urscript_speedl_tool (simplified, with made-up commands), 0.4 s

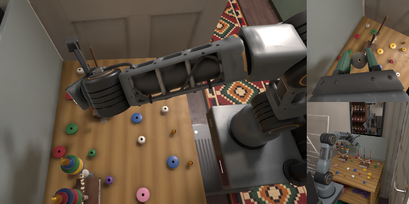R -157 438 259, -50 71 49, 70 0 71, 42. Base. Camera 716, 5 90 44, 100 -6 0

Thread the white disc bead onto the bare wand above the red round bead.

speedl(in_tool([-0.046, -0.001, 0.047, 0.00, 0.00, 0.00]), a=5)
rq_move(168)
set_base([0.000, 0.000, 0.000])
